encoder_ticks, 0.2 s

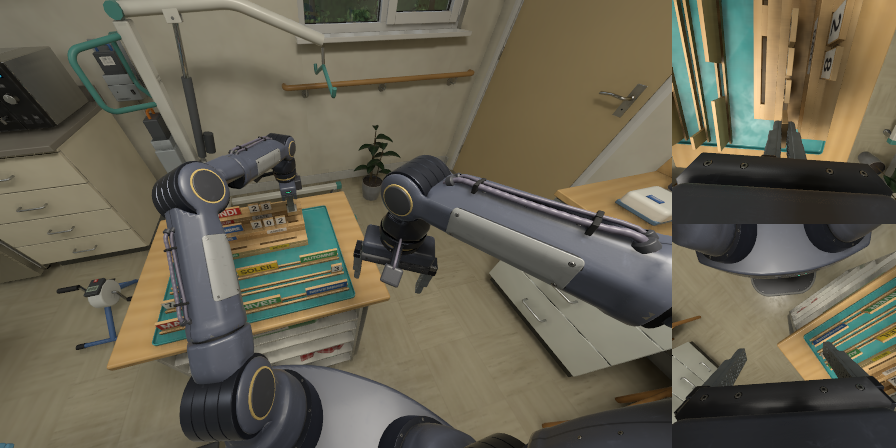R joints -29 16 23 100 -18 82 57, 309 -10 1025, 0 0 -100, 0 100 0, 110. L joints 16 43 15 60 -31 78 -58, 589 338 887, 0 0 -100, 86 51 0, 7. Torso joints 418. Base. Camera 50 23 1433, 66 19 -72, 27 -96 0
1721,2226,2315,3185,1838,2986,2702,110,2230,2542,2217,2728,1697,2934,1386,7,418,0,0,2048

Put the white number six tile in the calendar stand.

1721,2227,2315,3185,1838,2986,2702,110,2236,2550,2214,2740,1694,2910,1389,0,418,0,0,2048
